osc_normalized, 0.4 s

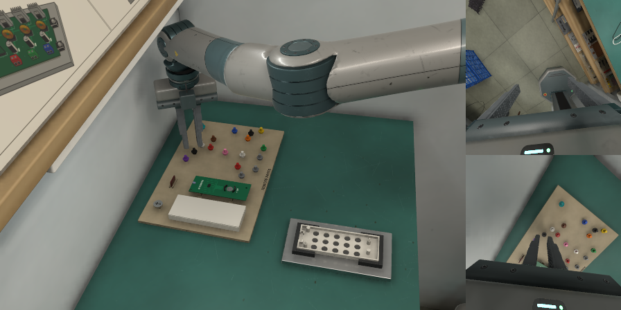R 320 -874 52, -1 -1 -100, -79 62 1, 20. L 414 156 324, 0 0 -100, 0 -100 0, 128. Base. Camera 921 -188 785, -55 -52 -65, -65 76 -5

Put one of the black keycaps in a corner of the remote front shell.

[-0.004, 0.002, -0.038, 0.014, -0.004, 0.014, 0.81, 0.000, 0.000, 0.000, 0.000, 0.000, 0.000, -1.00, 0.000, 0.000, 0.000]
